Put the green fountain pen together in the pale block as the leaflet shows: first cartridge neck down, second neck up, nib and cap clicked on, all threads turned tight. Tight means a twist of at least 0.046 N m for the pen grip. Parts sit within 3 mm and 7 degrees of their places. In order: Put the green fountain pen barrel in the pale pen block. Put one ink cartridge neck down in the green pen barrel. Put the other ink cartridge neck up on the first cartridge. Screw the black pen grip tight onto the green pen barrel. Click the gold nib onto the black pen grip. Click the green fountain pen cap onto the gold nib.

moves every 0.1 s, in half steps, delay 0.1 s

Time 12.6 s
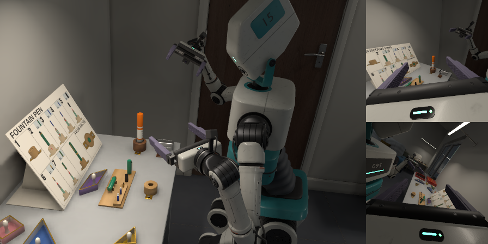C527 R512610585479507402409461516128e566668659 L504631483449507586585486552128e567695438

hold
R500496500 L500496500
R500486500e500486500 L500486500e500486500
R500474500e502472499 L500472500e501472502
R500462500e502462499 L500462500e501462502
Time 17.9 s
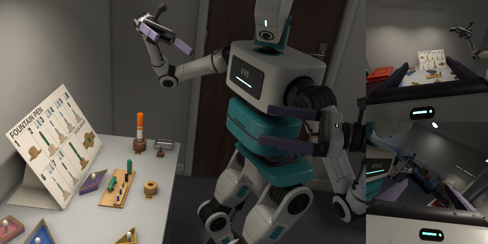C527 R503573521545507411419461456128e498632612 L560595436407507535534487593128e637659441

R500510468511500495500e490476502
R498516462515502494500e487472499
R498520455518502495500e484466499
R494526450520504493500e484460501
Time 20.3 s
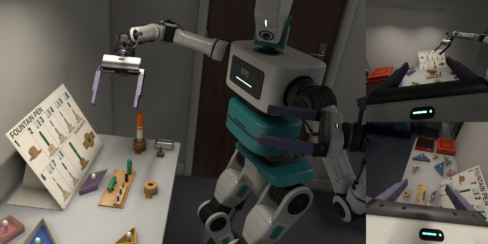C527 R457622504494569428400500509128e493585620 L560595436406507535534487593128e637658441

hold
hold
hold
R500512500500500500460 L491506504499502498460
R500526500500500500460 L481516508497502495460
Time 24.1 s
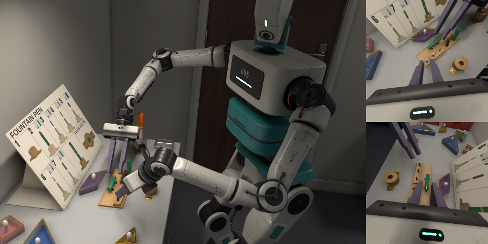C527 R456686501493569428400500510029e491613612 L467684471451577542565500576022e572649433

R500514486 L486520512
R499516484 L485520513
R496516483 L486520512
R496518483 L489518508498498501500
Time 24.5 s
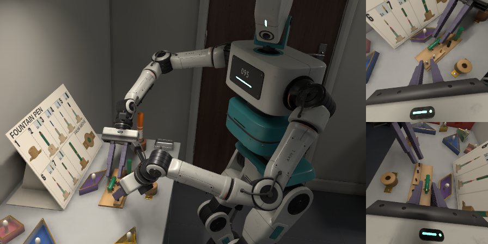C527 R455689498493570428400500510029e491615609 L464688474452577542565499576022e570649436

R497516485 L493510505
R499512488
hold
hold
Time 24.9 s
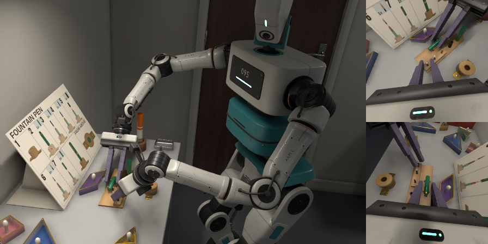C527 R455692495493569428400500510029e491618606 L463690475451577541564500576022e569650437

R500500500 L500500500
L500500500500500500484
hold
hold
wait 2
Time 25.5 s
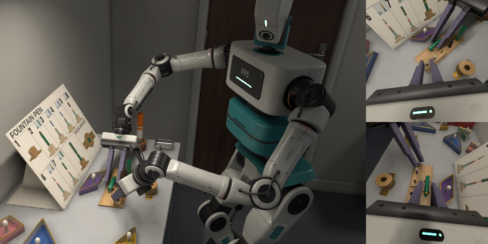C527 R455692495493569428400500510029e491618605 L463690475451577541564500576021e569650437

hold
R500500500500500500471
hold
hold
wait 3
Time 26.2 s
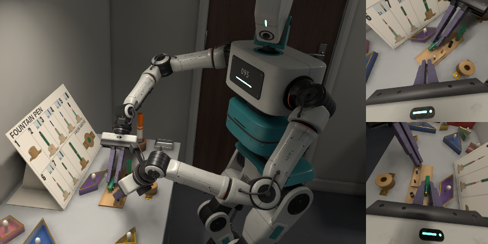C527 R455692495493569428400500510015e491618605 L463690475451577541564500576006e569650437

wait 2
R500488500 L500490500
R500476500 L500478500
R503468500502496506500 L501468502505500497500
R506466501502488513500 L506462505513498494500
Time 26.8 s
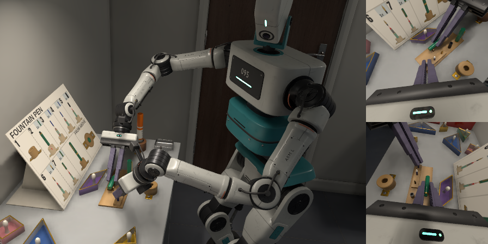C527 R455691495493569428400500510015e491616606 L463688475451577541564500576006e569649436

R512470499503474525500 L513456508527494486500
R520478498502462535500 L518454512541490479500
R525482497503456542500e500486510 L522454514548488474500
R526482499505454545500e499484508 L524452517551488472500
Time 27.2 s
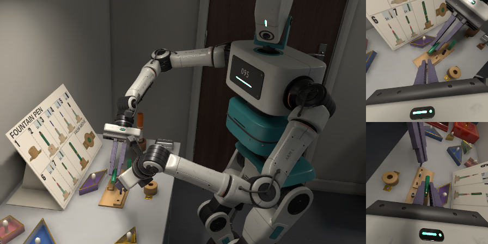C527 R458684495493570428402482492015e490613608 L465678476457573553560479577006e567647435

R526480499505454545500e500486510 L526452516552488473500
R526482499504454544500 L526454516552488473500
R523482498504454544500 L529458517552488473500
R523480498505454545500 L530462515552488473500
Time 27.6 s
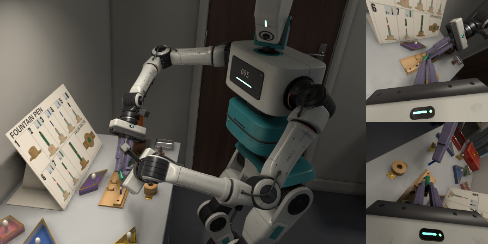C527 R463680494494570428422452460015e490610610 L471668480464556575544440566006e568648436

R526480499505454545500 L532466514551488472500e524528517
R526482499505454545500 L531466513551488472500
R524486500505454545500 L530464515552488473500
R524488500505454545500 L529466514552488473500
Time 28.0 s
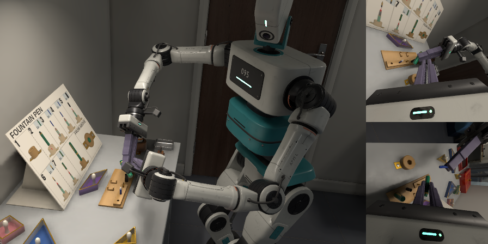C527 R468676494495570429456434439015e490607612 L477661482465534587526414544006e573654439

R525488497505454545500 L524470510546490475500
R525492497505454545500 L520474508538492481500
R526498499505454543500 L515482504527494486500
R524500500504454544500e498484497 L510490503517496493500
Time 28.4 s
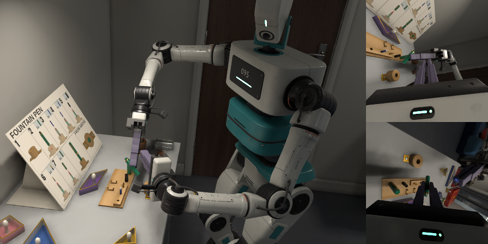C527 R474673494495571430510430429015e490605613 L483653485461506592504400508006e581660443

R523502498505454545500e498486497 L504496502508498497500
R525502497505456545500e498486497
R526502499505456545500
R524502500505454545500 L500500500500500500500
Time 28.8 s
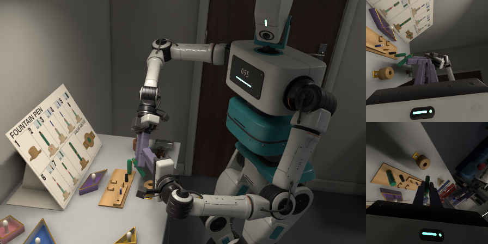C527 R479674494495572430555444438015e490602612 L484652485459500591500400500006e583662444

R524502500504454544500
R523502498504454544500
R525502497505454545500
R526504499507456544500
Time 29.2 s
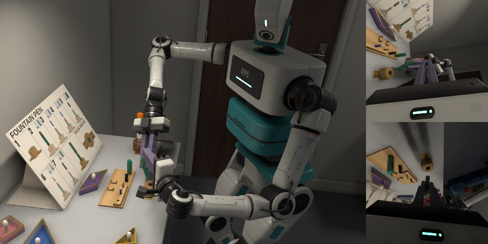C527 R485674494494572431588471463015e489600611 L484652485459500591500400500006e583662444

R519508499504464537500
R514516500501472526500
R507522500502486513500
R503526500501496504500
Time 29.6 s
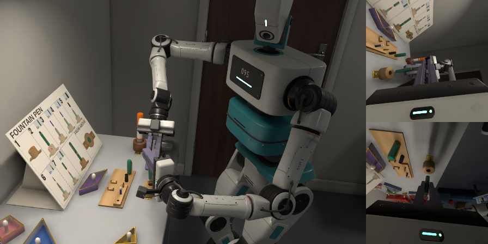C527 R489676493494572431599498489015e489599609 L484652485459500591500400500006e583662444

R500516500
hold
R500500500
hold
hold
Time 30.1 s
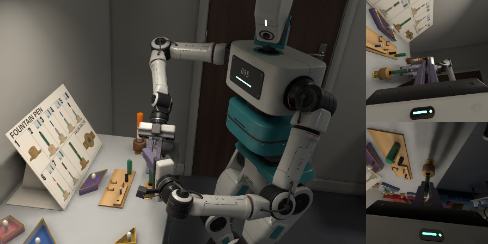C527 R489679493494572431600500491015e489601609 L484652486459500591500400500006e583662444

R500502500
R500506500
R500510500
R500510500
R500510500
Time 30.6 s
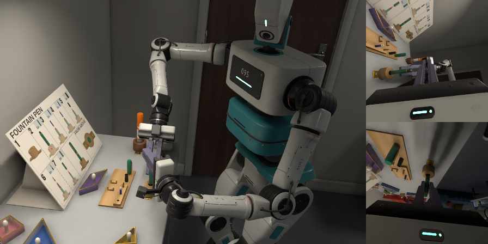C527 R489681493494572431600500491015e489602609 L484652485459500591500400500006e583662444

R500510500
R500512500
R500512500
R500512500
